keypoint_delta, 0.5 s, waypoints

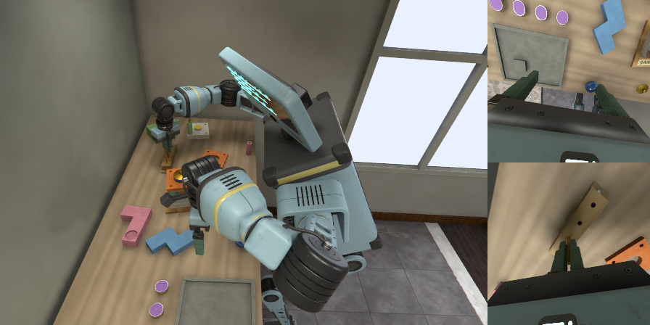R -281 823 1047, -1 100 0, 68 1 73, 7. L -63 660 495, 0 100 0, 5 0 100, 110. Base. Camera 1717, 4 64 77, 100 -7 0

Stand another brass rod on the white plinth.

R540440540505500505495500495 L500499500499501500499501500 B500500500
